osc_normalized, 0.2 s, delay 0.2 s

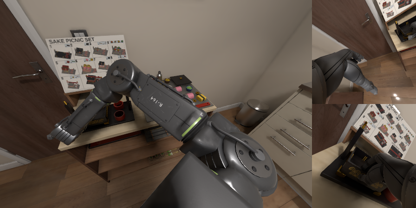R 620 -15 875, 34 -9 -94, 80 -49 34, 2, tips 13 32 104, 20 45 105, 5 47 104, -9 36 47, -18 35 43. L 429 343 1162, 0 0 -100, -100 0 0, 81, tips 13 10 103, 18 -89 104, 3 -90 105, -11 -90 102, -24 -88 86. Base. Head -42 43. Camera 115 -53 1331, 54 -50 -68, -67 -74 0

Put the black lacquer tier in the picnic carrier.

[-0.005, 0.002, -0.006, 0.000, 0.000, 0.000, 1.00, -0.006, -0.051, 0.017, 0.005, 0.018, 0.012, 0.002, 0.020, 0.012, 0.000, 0.000, 0.000, 0.000, 0.000, 0.000, 0.000, 0.000, 0.000, 0.000, 0.000, 0.000, -1.00, 0.000, 0.000, 0.000, 0.000, 0.000, 0.000, 0.000, 0.000, 0.000, 0.000, 0.000, 0.000, 0.000, 0.000, 0.000, 0.000, 0.000, 0.000, 0.000, 0.000]
